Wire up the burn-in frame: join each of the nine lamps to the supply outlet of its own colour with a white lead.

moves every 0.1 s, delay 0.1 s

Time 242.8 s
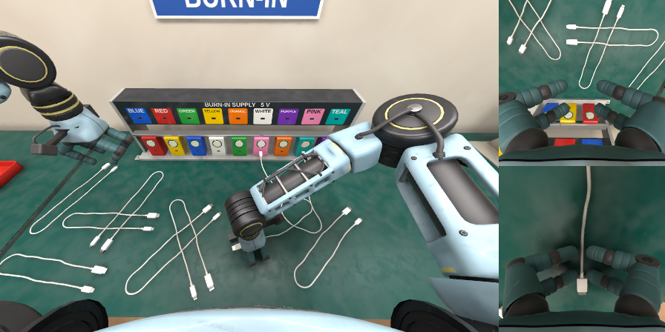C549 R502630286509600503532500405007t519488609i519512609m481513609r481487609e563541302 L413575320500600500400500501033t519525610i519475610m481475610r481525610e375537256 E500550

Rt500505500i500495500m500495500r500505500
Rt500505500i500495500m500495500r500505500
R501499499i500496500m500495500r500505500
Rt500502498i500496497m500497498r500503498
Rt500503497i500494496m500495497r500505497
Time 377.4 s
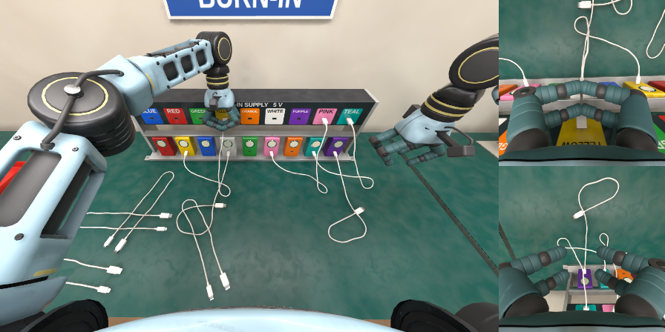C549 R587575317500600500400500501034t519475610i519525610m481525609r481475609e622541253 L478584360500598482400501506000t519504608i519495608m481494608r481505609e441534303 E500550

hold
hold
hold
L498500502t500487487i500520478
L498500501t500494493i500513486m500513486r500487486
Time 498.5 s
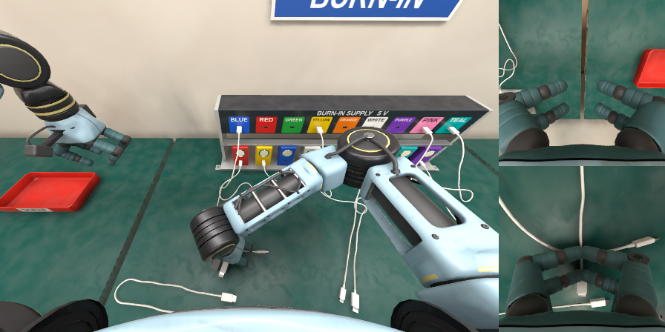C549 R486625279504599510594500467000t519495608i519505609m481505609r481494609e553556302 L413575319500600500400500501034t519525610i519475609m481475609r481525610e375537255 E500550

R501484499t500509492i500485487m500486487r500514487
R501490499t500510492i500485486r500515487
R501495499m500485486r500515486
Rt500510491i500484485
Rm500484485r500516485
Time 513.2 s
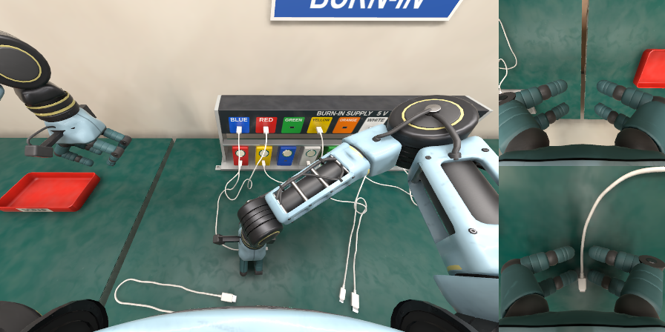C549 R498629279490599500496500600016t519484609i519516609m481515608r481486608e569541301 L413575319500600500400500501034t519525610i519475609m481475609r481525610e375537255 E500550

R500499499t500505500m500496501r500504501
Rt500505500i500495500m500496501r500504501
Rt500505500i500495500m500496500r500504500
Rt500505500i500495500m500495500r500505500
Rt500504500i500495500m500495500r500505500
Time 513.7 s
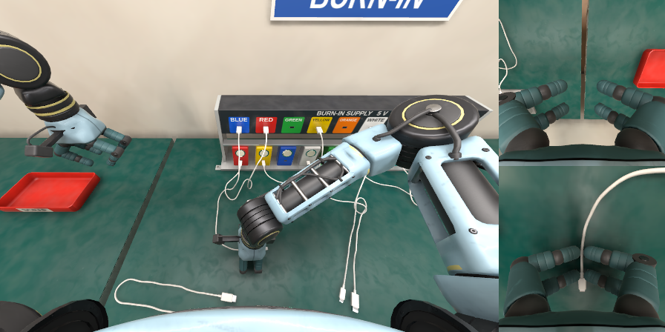C549 R498629279490599500496500600001t519492609i519509609m481510609r481490609e569541301 L413575319500600500400500501034t519525610i519475609m481475609r481525610e375537255 E500550

Rt500501500i500499500m500499500r500501500
Rt500503498i500495497m500496498r500504498
R501500499m500496497r500504497
hold
R501497499t500503498
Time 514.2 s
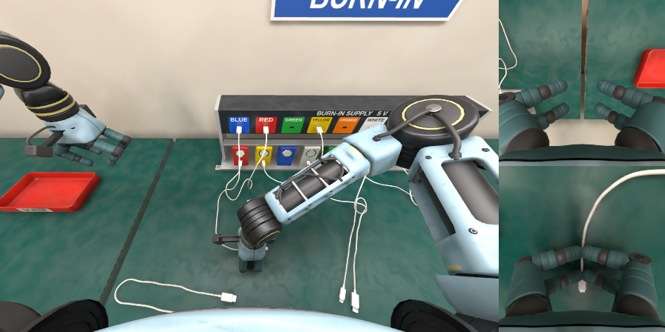C549 R498629279489599500496500600000t519494609i519506609m481506608r481494608e569541301 L413575319500600500400500501034t519525610i519475609m481475609r481525610e375537255 E500550

R501493499m500497498
R501486499t500504498i500495497m500496498r500504498e502489498
R501481499t500504497i500494496m500496497r500504497
R501480499t500504497m500495497r500505497
R501481499t500505497i500493495m500494496r500506496
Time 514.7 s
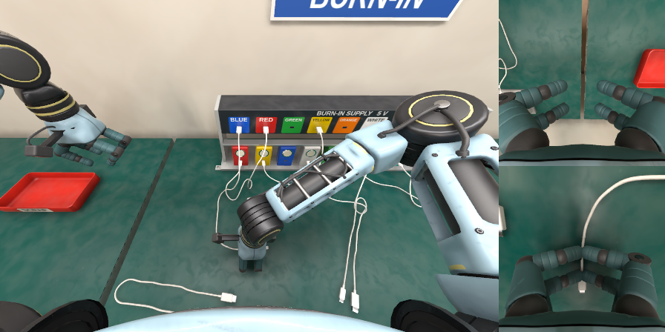C549 R498625279489599500496500600000t519495609i519506609m481506608r481494608e570539301 L413575319500600500400500501034t519525610i519475609m481475609r481525610e375537255 E500550

R501487499t500505496i500492494m500494495r500506495
Rm500493495r500507495
Rt500506496i500491494m500492494r500508494
Rt500506496i500491493
R501499499t500506495i500490492m500491493r500509493
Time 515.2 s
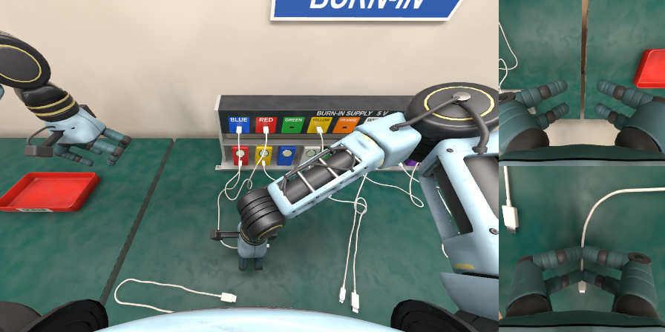C549 R498621279489599500496500600000t519495609i519506609m481506609r481494608e571536300 L413575319500600500400500501034t519525610i519475609m481475609r481525610e375537255 E500550

hold
R501498499t500507495i500489492m500490492r500510492
R502490501500498500500t500507494i500489491
R504482504500495500500i500488491m500489491r500511491
R511477512500488500500t500508494i500488490
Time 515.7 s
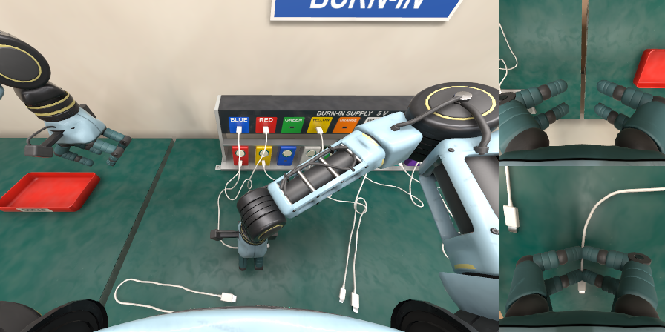C549 R498620279489599500495500600000t519495608i519506609m481506608r481494608e571536300 L413575319500600500400500501034t519525610i519475609m481475609r481525610e375537255 E500550

R518478521500479500500t500508494i500487490m500488490r500512490
R525483530500470500500t500508493i500487489m500488489r500512489
R530488537500464500500t500509493i500486489m500487489r500513489
R533492541500461500500i500486488m500487488r500513488
R534494542500459500500t500509492i500486487m500486487r500514487e533504486
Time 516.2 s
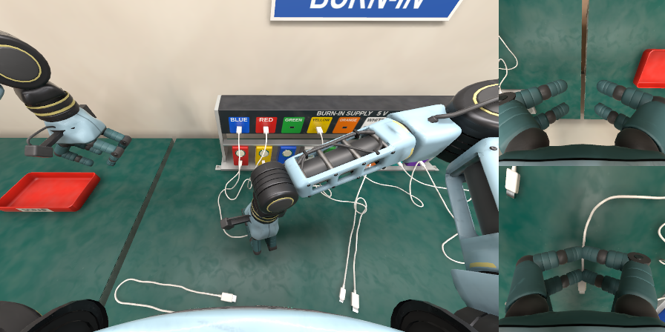C549 R506612289490599496463500593000t519496608i519505609m481506608r481494608e586535295 L413575319500600500400500501034t519525610i519475609m481475609r481525610e375537255 E500550

R534496542501458500500t500510492i500485487
R534496542501458500500i500485486m500485486r500515486
R535497543501458500500t500510491i500484486
R535497543501458500500i500484485m500484485r500516485
R535497544501458500500t500511491
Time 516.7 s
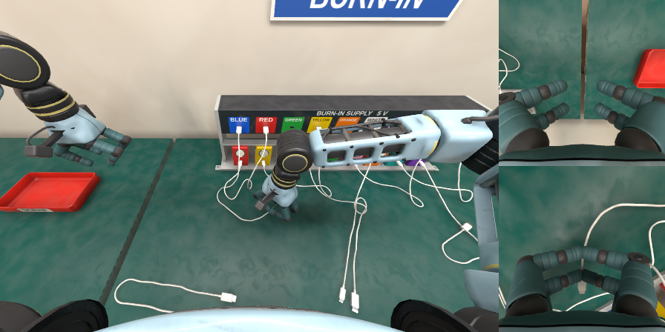C549 R518611304492599492423499564000t519496608i519505608m481506608r481494608e594537291 L413575319500600500400500501034t519525610i519475609m481475609r481525610e375537255 E500550

R533499544501459499500t500511490i500483484m500484484r500517484
R531503548501461499500i500483483m500483483r500517483e499506502
R528508551500465499500t500512490i500482483e493507506
R521514548500474500500t500512489i500482482m500482482r500518482e488507509
R514518543500483500500e485511511
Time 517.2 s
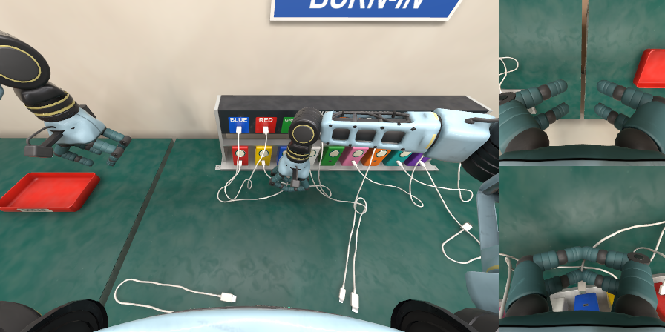C549 R531611324497599489401499512000t519496608i519505608m481506608r481494608e595541290 L413575319500600500400500501034t519525610i519475609m481475609r481525610e374537255 E500550

R508517533i500481481m500482481r500518481
R503514523t500513488m500481480r500519480
R501510514i500481480
R500506508i500480479m500481479r500519479
Rt500513487m500480478r500520478
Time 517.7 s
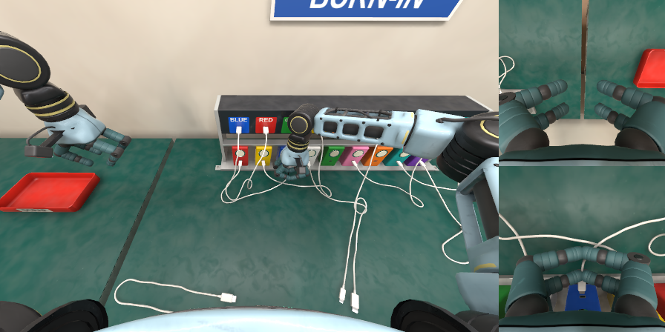C549 R534617335498599488400499501000t519496608i519505608m481505608r481495608e591544293 L413575318500600500400500501034t519525610i519475609m481475609r481525610e375537254 E500550

Rt500514487i500480478
R500500500501500500500m500480477r500520477
hold
hold
R500501501
R500502503
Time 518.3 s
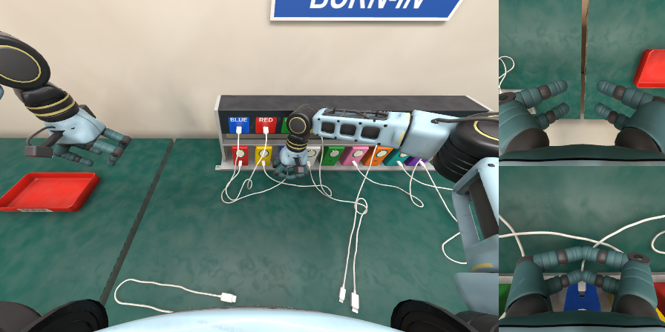C549 R534618336499599489400499501000t519496608i519505608m481505608r481495608e591544294 L413575319500600500400500501034t519525610i519475609m481475609r481525610e375537254 E500550

R500503505
R500503506
R501502506
R501502505
R501502504
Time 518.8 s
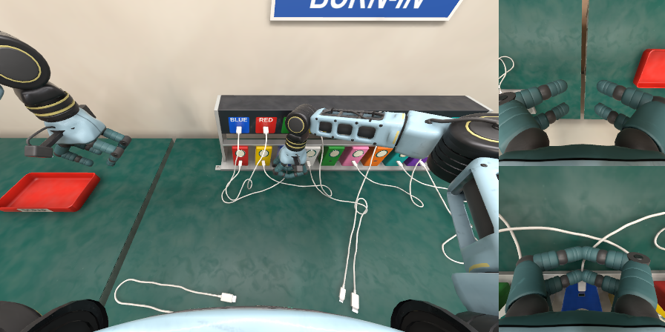C549 R534619339499599489400499501000t519496608i519505608m481505608r481495608e590545294 L413575319500600500400500501034t519525610i519475609m481475609r481525610e375537254 E500550

R501501503
R501500503
R501499504
R501499505
R500499506
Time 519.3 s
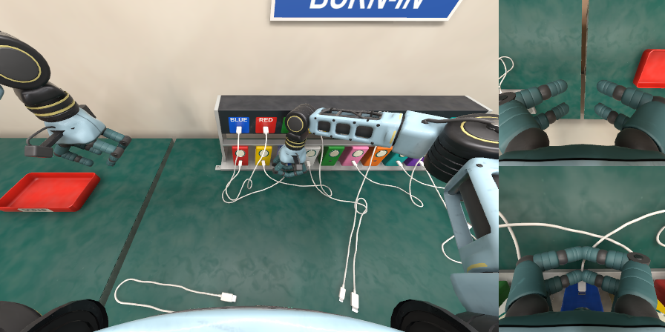C549 R534619340499599489400499501000t519496608i519505608m481505608r481495608e589545295 L413575319500600500400500501034t519525610i519475609m481475609r481525610e375537255 E500550

R501499507
hold
R501499506t500514487
hold
hold
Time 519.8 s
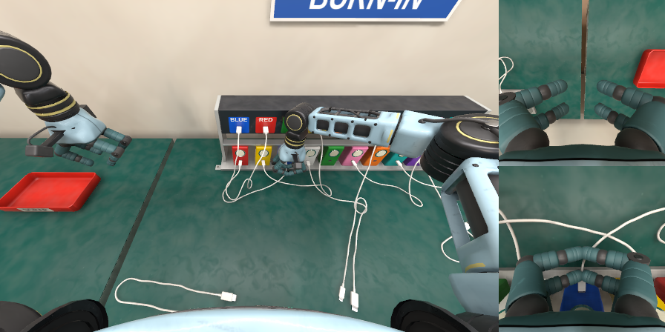C549 R534619342499599489400499501000t519496608i519505608m481505608r481494608e588546296 L413575319500600500400500501034t519525610i519475609m481475609r481525610e375537255 E500550

R501500503
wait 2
R501500502t500511489i500482481m500482481r500518481
R501500501t500499496i500495492m500495492r500505492
Rt500486501i500513500m500512500r500488500
R501500500t500482502i500520502m500519501r500481501
Rt500484503m500522503r500478503
